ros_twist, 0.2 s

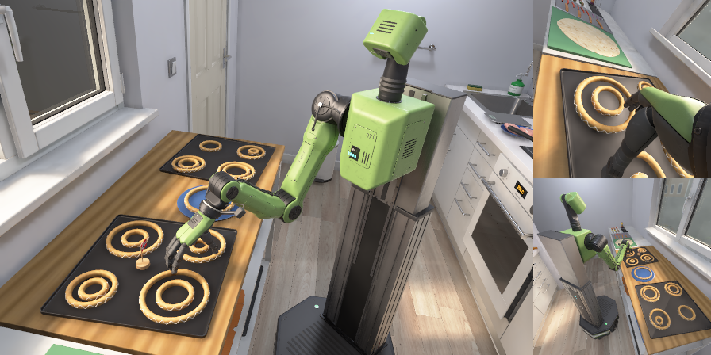R 563 -159 53, -2 2 -100, 100 -4 -2, 96, tips 15 -17 121, 21 110 122, 4 110 123, -13 111 119. Base. Camera 928 519 758, -58 -65 -49, -77 63 7

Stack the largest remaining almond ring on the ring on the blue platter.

twist: {linear: {x: 0.188, y: 0.090, z: -0.011}, angular: {x: -0.03, y: -0.02, z: 0.33}}
gripper: {position: 0.096}
thumb: {thumb_x: -0.001, thumb_y: 0.001, thumb_z: -0.002}
index: {index_x: 0.000, index_y: 0.000, index_z: 0.000}
middle: {middle_x: 0.000, middle_y: 0.000, middle_z: 0.000}
ring: {ring_x: 0.000, ring_y: 0.000, ring_z: 0.000}
cmd_vel: {linear: {x: 0.000, y: 0.000}, angular: {z: 0.00}}
